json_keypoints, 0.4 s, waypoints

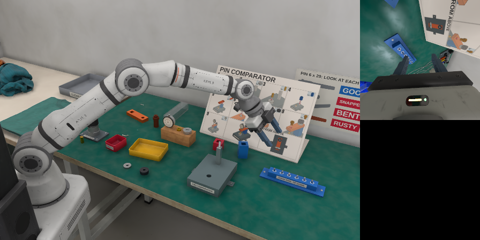R 343 -769 135, 4 -59 -80, 79 -48 39, 61. Camera -673 -610 746, 86 16 -49, 18 -98 0
{"arm": {"points": [338.8, -697.5, 231.8, 311.3, -749.3, 119.5, 375.3, -788.0, 151.1]}}

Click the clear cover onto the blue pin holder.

{"arm": {"points": [415.1, -598.4, 250.0, 418.2, -619.2, 125.1, 458.4, -679.0, 162.5]}}
